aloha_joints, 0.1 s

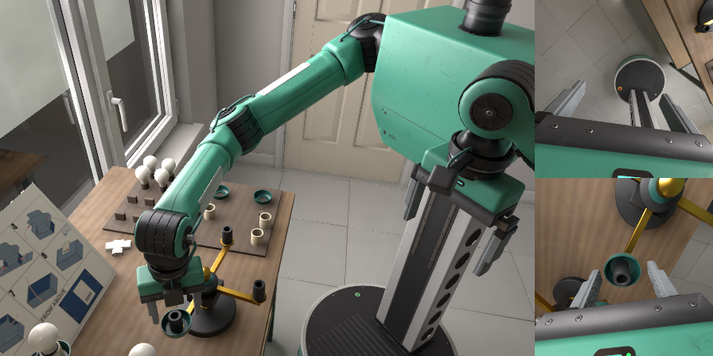R joints 66 6 -64 58 -122 95 151, 716 -24 157, 0 0 -100, -96 28 0, 68. L joints 101 60 -76 129 -70 105 -107, 411 255 443, 0 0 -100, 0 -100 0, 110. Torso joints 766. Base. Camera 850 454 840, -45 -66 -60, -84 54 4
[1.769, 1.048, -1.322, 2.258, -1.221, 1.826, -1.873, 1.00, 1.145, 0.108, -1.125, 1.013, -2.136, 1.650, 2.639, 0.62, 0.766, 0.000, 0.000, 0.000]

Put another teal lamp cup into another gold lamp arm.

[1.770, 1.046, -1.322, 2.259, -1.220, 1.826, -1.871, 1.00, 1.123, 0.218, -1.103, 1.234, -2.106, 1.734, 2.721, 0.62, 0.766, 0.000, 0.000, 0.000]
